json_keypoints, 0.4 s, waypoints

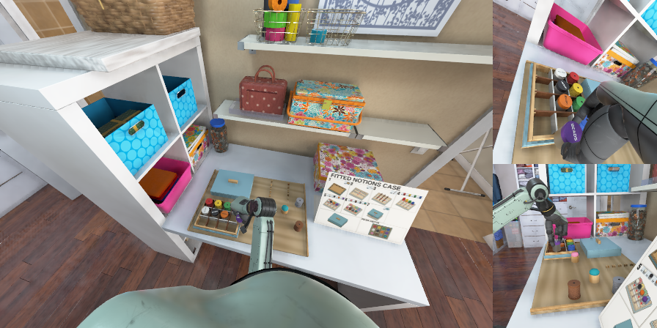R 399 272 108, 0 -1 -100, 24 97 -1, 20, tips 19 29 148, 20 83 150, 9 52 78, -13 50 70. Base. Head 33 46. Camera 98 44 877, 59 37 -72, 54 -84 0
{"arm": {"points": [398.9, 273.2, 227.7, 393.7, 252.4, 108.0, 403.3, 290.9, 107.5], "thumb": [19.5, 28.8, 148.5], "index": [19.8, 83.4, 149.6], "middle": [8.5, 51.7, 78.2], "ring": [-13.2, 49.9, 69.6]}, "base": [0.0, 0.0, 0.000], "head": [0.568, 0.801]}

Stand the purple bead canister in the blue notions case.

{"arm": {"points": [407.2, 316.2, 224.1, 404.1, 304.8, 104.0, 411.1, 328.6, 104.2], "thumb": [19.6, 37.5, 146.9], "index": [20.8, 73.5, 147.6], "middle": [8.5, 53.6, 75.2], "ring": [-14.3, 51.6, 66.9]}, "base": [0.1, 0.0, 0.000]}
